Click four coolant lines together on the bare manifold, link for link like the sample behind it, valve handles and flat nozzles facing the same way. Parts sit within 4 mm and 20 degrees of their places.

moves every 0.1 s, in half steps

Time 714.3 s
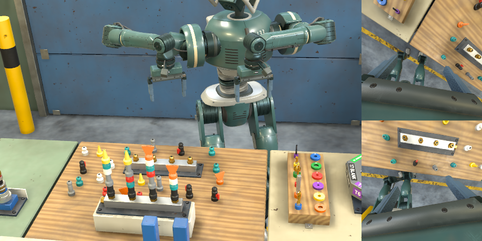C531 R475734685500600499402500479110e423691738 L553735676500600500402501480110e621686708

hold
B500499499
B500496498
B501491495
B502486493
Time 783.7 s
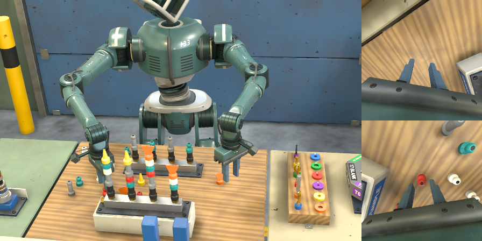C531 R415786623500600500446500584036e385720690 L528773607499600500422500438036e557714676

L549510498
hold
hold
L500500500
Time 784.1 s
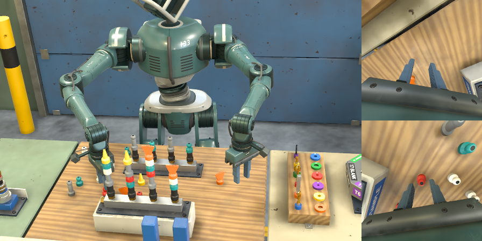C531 R415786623500600500446500584036e385720690 L535774606500600500422500438036e560714677

hold
R500514500
R500530500
R500534500 L498500499
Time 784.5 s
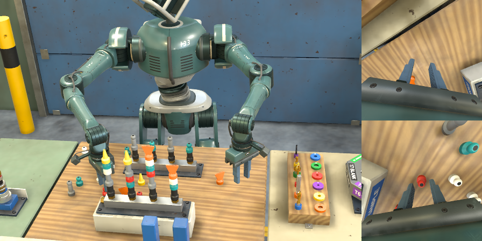C531 R415789623500600500446500584036e385722690 L535774606500600500422500438036e560714677

R500526500
R500514500
R500506500
hold
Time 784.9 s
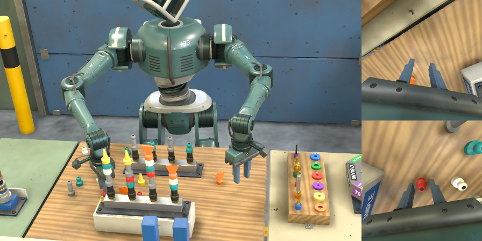C531 R415792623500600500446500584036e386723690 L535774606500600500422500438036e560714677

R500500500500500500479
hold
hold
hold
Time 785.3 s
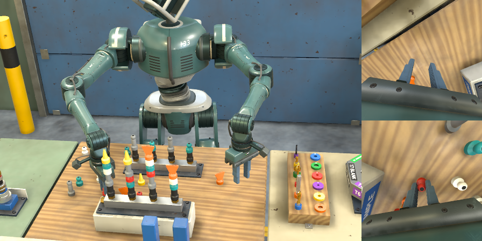C531 R415792623500600500446500584019e386723690 L535774606500600500422500438036e560714677

hold
hold
R502492501500500500496
R504468505
R512444511
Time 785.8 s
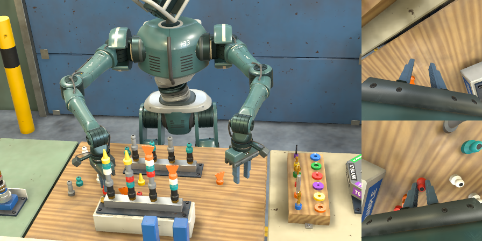C531 R416788624500600500446500584018e385722691 L535774606500600500422500438036e560714677

R527424525
R545418538
R559420550
R567432557e493460505 Le500502500
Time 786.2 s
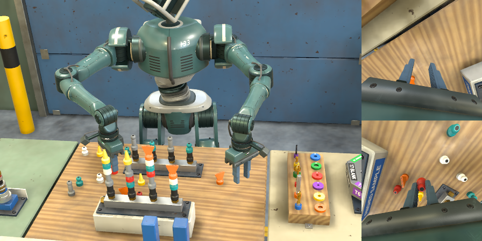C531 R426772632500600500446500584018e381714692 L535774606500600500422500438036e560714677

R569442561
R574448564
R576456565500500500500
R579460567
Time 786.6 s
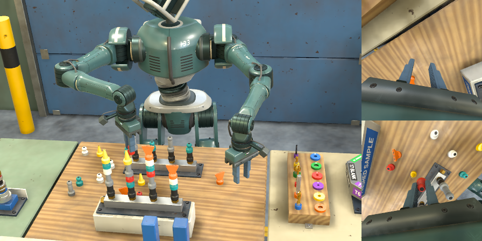C531 R441761645500600500446500584018e382708692 L535774606500600500422500438036e560715677

R580466569
R576472565
R561480554
R544488537
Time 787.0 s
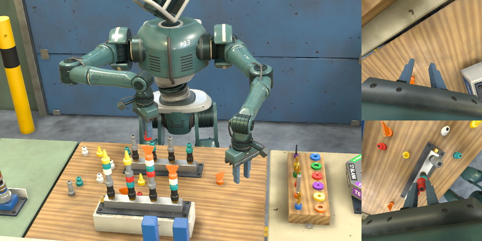C531 R456756658500600500446500584018e387704689 L535774606500600500422500438036e560715677

R521496519
hold
hold
hold
hold
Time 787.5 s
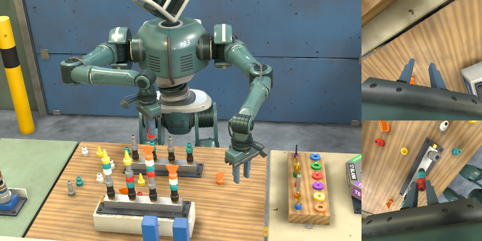C531 R457756659500600500446500584018e389704689 L535774606500600500422500438036e560715677

R500518500500500500490
R502536501
R502540501
R501532498
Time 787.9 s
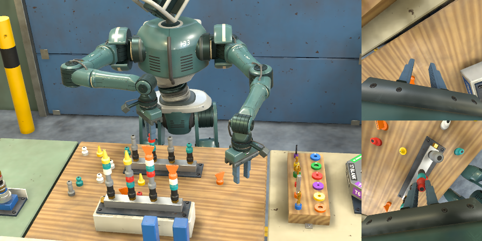C531 R458761659500600500446500584018e389707688 L535774606500600500422500438036e560715677

R500528500
R500524500
R500520500
R500526500
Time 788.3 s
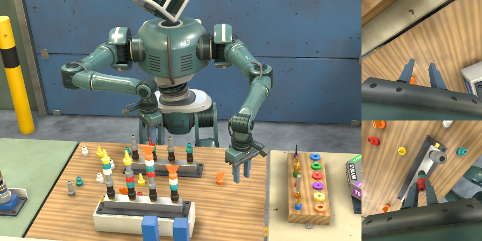C531 R458764659500600500446500584017e389709688 L535774607500600500422500438036e560715677

R500532500
R500534500
hold
hold
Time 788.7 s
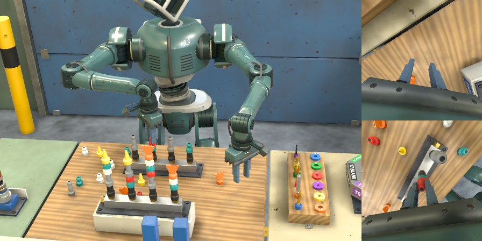C531 R458765659500600499446501584017e389709688 L535774607500600500422500438036e560715677

R500516500
R498500499
R500498500
R499496502
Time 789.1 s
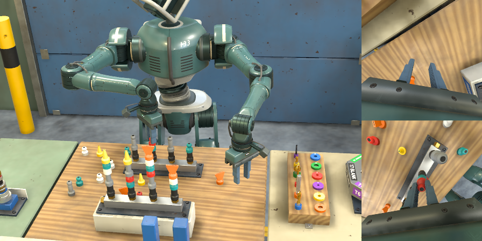C531 R458765659500600500446500584017e389709688 L535774606500600500422500438036e560715677

hold
hold
R500500500500500500500
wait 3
R500500500500500500519
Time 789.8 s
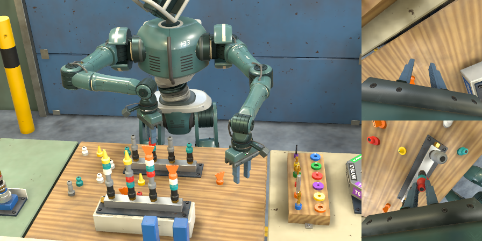C531 R458765659501600499446501584017e389709688 L535774606500600500422500438036e560715677

hold
hold
hold
R498500499
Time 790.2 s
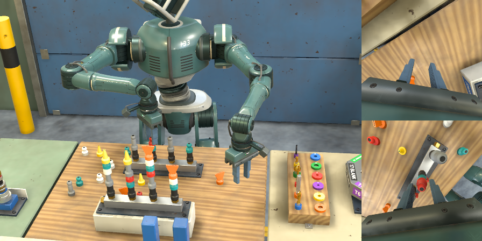C531 R458765659501600499446501584036e388709689 L535774606500600500422500438036e560715677

R485492487502500501500
R464482470
R435482453
R408492443
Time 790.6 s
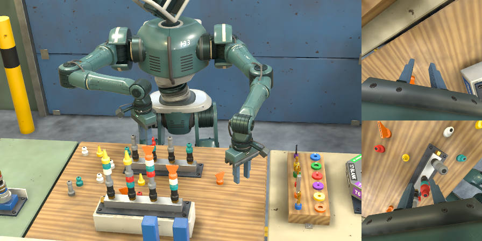C531 R451762654500600500446500584036e385708690 L535774606500600500422500438036e560715677

R391506444
R386518453
R385530468
R386544481
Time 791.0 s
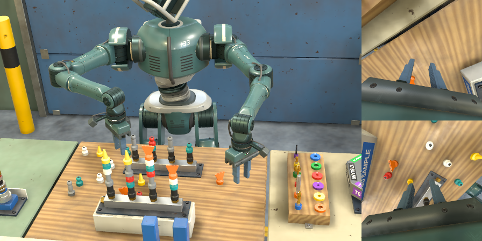C531 R427765644501600500446500584036e374710697 L535774606500600500422500438036e560715677

R397562491
R409580501
R440580505
R467572504
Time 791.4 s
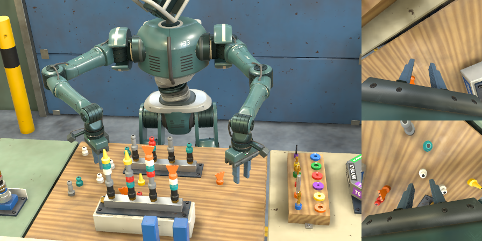C531 R409780643500600500446500584036e366717704 L535774606500600500422500438036e560715677

R489546503
hold
hold
hold
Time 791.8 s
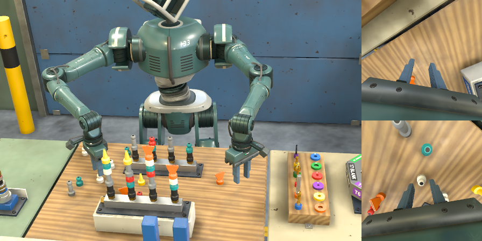C531 R407786644500600500446500584036e366719705 L535774606500600500422500438036e560715677

hold
hold
R500518500
R500534500
R500536500
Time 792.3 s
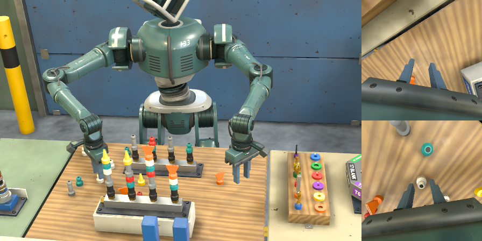C531 R407790644500600500447500585036e366721705 L535774606500600500422500438036e560715677

R501524498
R502512501
hold
R500500500
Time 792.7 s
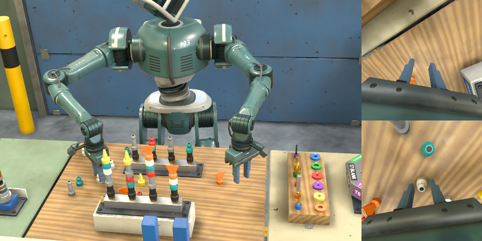C531 R407792644500600500446500584036e366722705 L535774606500600500422500438036e560715677

R500500500500500500479
R500500500
hold
hold
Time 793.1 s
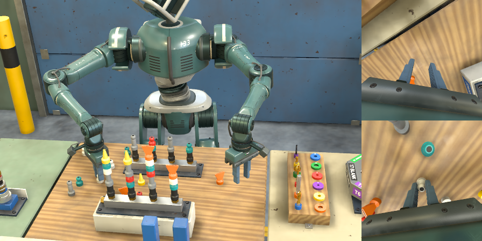C531 R407792644500600500446500584018e366722705 L535774606500600500422500438036e560715677

R500496500
R502474501e498482499
R505448503500500500497
R516420509500500500497
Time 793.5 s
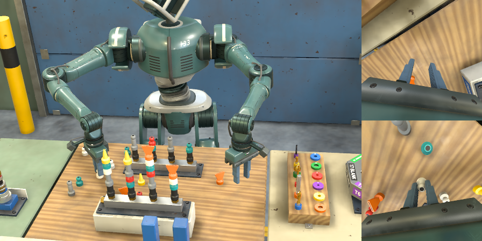C531 R408785644500600500446500584018e366719705 L535774606500600500422500438036e560715677

R530404515500500500497
R544400523500500500497
R556406530
R567416536
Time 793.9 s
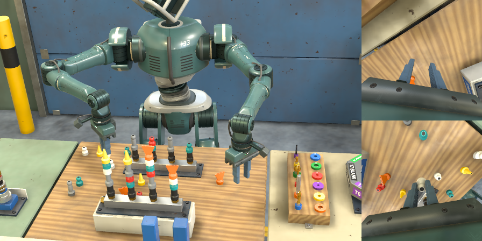C531 R418765650500600499446501584018e366712704 L535774606500600500422500438036e560715677

R576424541
R582434545e530466476
R582444545e532462477
R569460540e531472479
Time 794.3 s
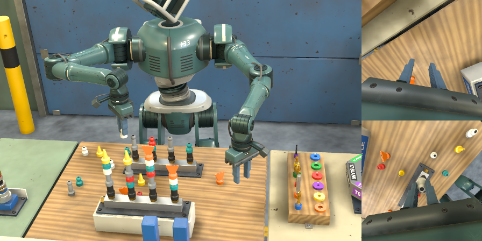C531 R435752659500600500446500584018e371704700 L535774606500600500422500438036e560715677

R555474532
R529488517
R510496506
hold
hold
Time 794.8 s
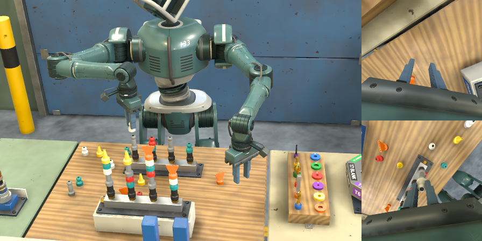C531 R440749662500600500446500584018e375702698 L535774606500600500422500438036e560715677

R500518500500500500491
R500534500500500500491
R500540500500500500491
R500534500
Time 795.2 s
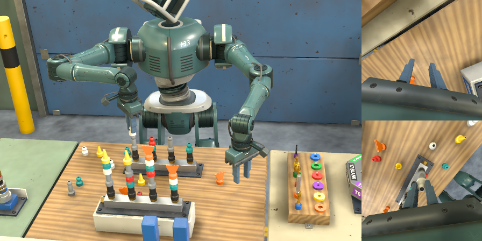C531 R440755662500600500446500584018e375705697 L535774606500600500422500438036e560715677

R500528500
R502524501
R500520500
R500524500
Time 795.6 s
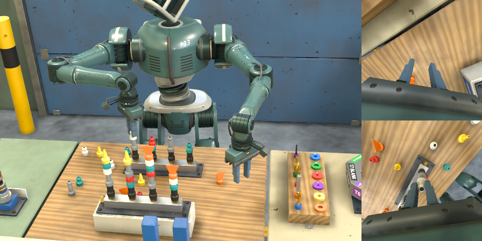C531 R441758662500600499446501584018e374706697 L535774607500600500422500438036e560715677

R500530500
R500534500
R500534500
R500532500
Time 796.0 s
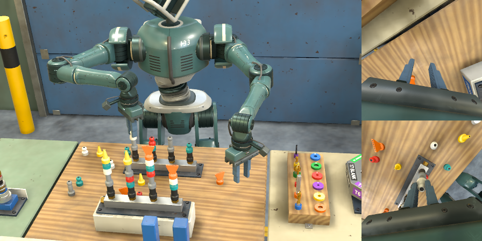C531 R441759662500600498446501584018e374707697 L535774607500600500422500438036e560715677

R500516500
R500500500
R500496500
hold
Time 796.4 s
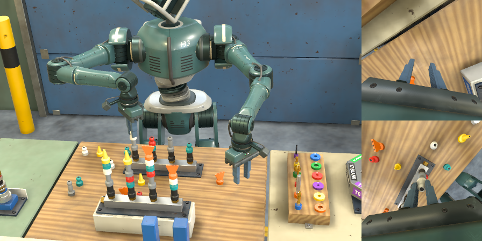C531 R441759662500600500446500584018e374707697 L535775606500600500422500438036e560715677

hold
hold
R500500500500500500500
hold
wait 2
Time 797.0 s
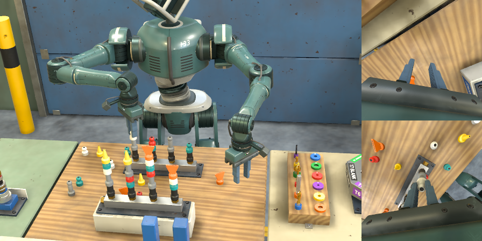C531 R441759662500600499446501584018e374707697 L535774606500600500422500438036e560715677

R500500500500500500518
hold
hold
hold
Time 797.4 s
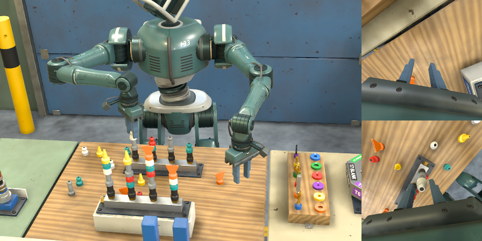C531 R441758662500600499446501584036e374707697 L535774606500600500422500438036e560715677

R498500499
R477502487502500501500
R449504468
R419508449
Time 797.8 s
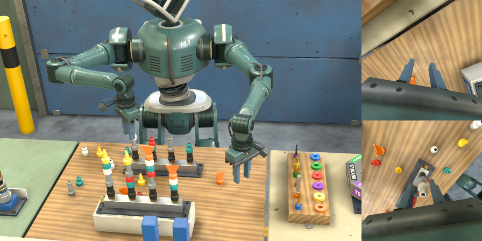C531 R436759659500600500446500584036e373707699 L535774606500600500422500438036e560715677

R398514437
R388520431
R387524428500500500500
R389528429
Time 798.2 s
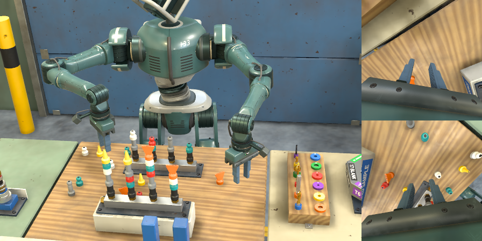C531 R413762645500600500446500584036e367710704 L535774606500600500422500438036e560715677

R389532429
R392542431
R397552434
R419560449
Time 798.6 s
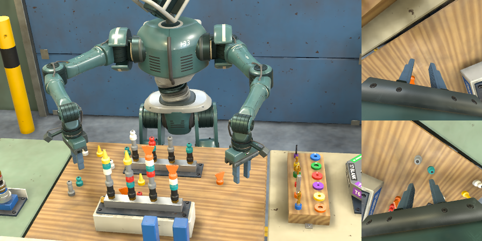C531 R391771631501600500447500584036e368714702 L535774606500600500422500438036e560715677

R447562465
R476544482
hold
hold
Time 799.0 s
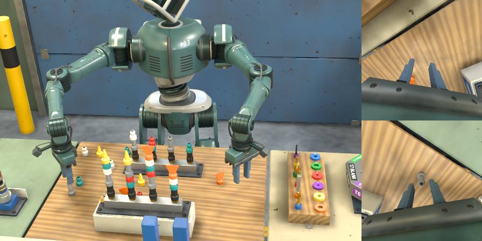C531 R383780626500600500446500584036e371718700 L535774606500600500422500438036e560715677

hold
R500500500
L500500500
R500506500
R500524500
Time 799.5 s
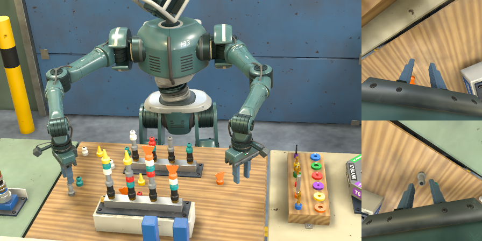C531 R383780626500600500446500584036e371718700 L535774606500600500422500438036e560715677

R498542499
R500554500
R500552500
R500538500
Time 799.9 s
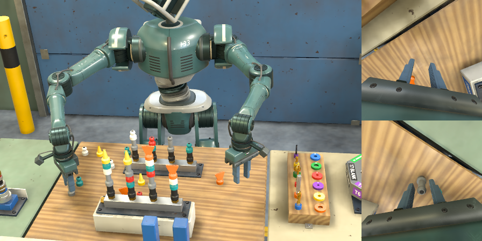C531 R383790626500600500447500585036e372723699 L535774606500600500422500438036e560715677

R500520500
hold
hold
R500498500500500500479
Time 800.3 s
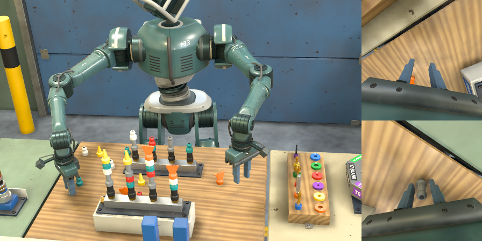C531 R383793626500600500446500584036e373724699 L535774606500600500422500438036e560715677

hold
R500500500
hold
R500498500
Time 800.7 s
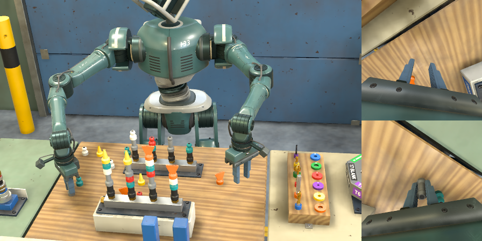C531 R383792626500600500446500584018e373724699 L535774606500600500422500438036e560715677

R503480502
R510454503
R528430512
R550416522e484456507
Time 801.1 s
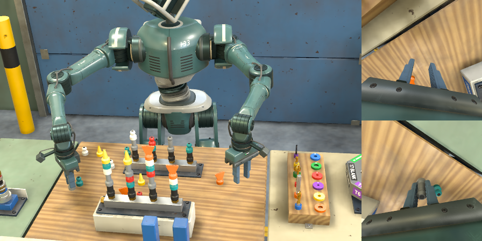C531 R386784627500600500446500584018e371720700 L535774606500600500422500438036e560715677

R568416530
R579424536
R586434538
R590442540
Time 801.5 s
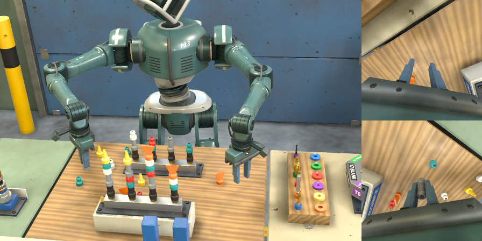C531 R401768634500600499446500584018e369712702 L535774606500600500422500438036e560715677

R596448542
R598452543
R599458545
R600462544
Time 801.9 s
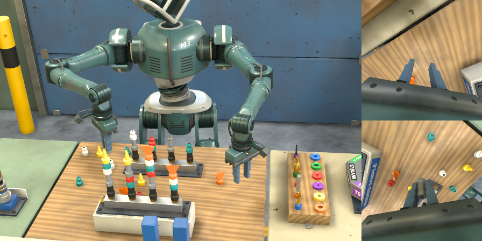C531 R422758643500600500446500584018e372708699 L535774606500600500422500438036e560715677

R600464544
R601468545
R603474546e550478469
R601480545e551476472
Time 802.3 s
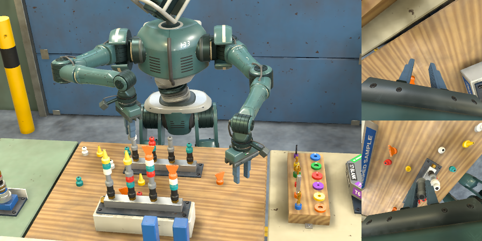C531 R443751653500600500446500584018e381704693 L535774606500600500422500438036e560715677

R588490539
R565504531
R538506518
hold
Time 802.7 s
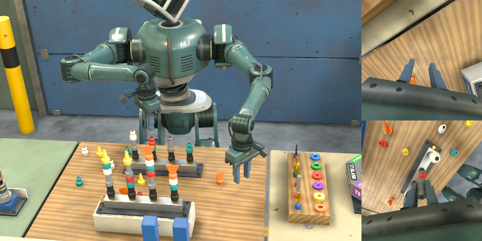C531 R458750659500600500446500584018e389702689 L535774606500600500422500438036e560715677

hold
hold
hold
R500518500500500500490
